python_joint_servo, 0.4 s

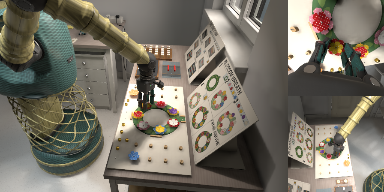R joints 138 24 26 111 -51 -47 70, 697 -177 47, 0 0 -100, -40 -91 0, 46. Torso joints 444. Camera 856 -939 694, -17 77 -61, 98 22 0
arm.servo_j([2.401, 0.415, 0.456, 1.938, -0.896, -0.816, 1.220])
arm.gripper.move(0.046)
torso.move(0.444)

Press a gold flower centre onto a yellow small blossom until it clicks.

arm.servo_j([2.460, 0.434, 0.475, 2.007, -0.902, -0.836, 1.215])
